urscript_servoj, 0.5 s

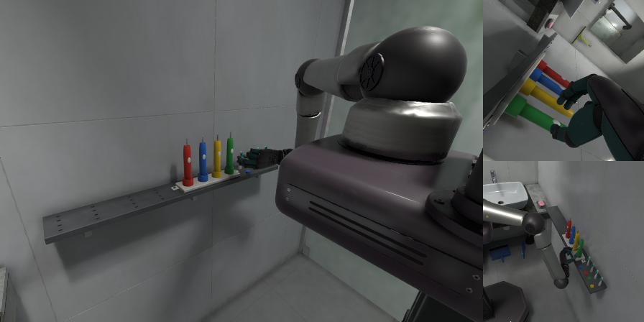R joints 39 92 -13 59 -87 -103 -61, 578 -211 93, 95 30 -1, -30 95 1, 33, tips 15 23 124, 24 71 126, 6 71 125, -10 41 63, -21 39 58. Torso joints 928. Base. Camera -24 394 415, 66 -66 -37, -69 -72 6
servoj([0.6889, 1.6095, -0.2325, 1.0378, -1.5189, -1.8030, -1.0712])
rq_move(167)
set_thumb([0.015, 0.023, 0.124])
set_index([0.024, 0.071, 0.126])
set_middle([0.006, 0.071, 0.125])
set_ring([-0.010, 0.041, 0.063])
set_little([-0.021, 0.039, 0.058])
set_torso([0.928])
set_base([0.000, 0.000, 0.0000])

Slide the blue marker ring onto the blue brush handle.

servoj([0.6983, 1.6106, -0.2391, 1.0350, -1.5257, -1.8138, -1.0712])
set_thumb([0.016, 0.022, 0.124])
set_index([0.023, 0.071, 0.126])
set_ring([-0.010, 0.040, 0.066])
set_little([-0.021, 0.039, 0.059])
set_base([0.000, 0.000, 0.0001])
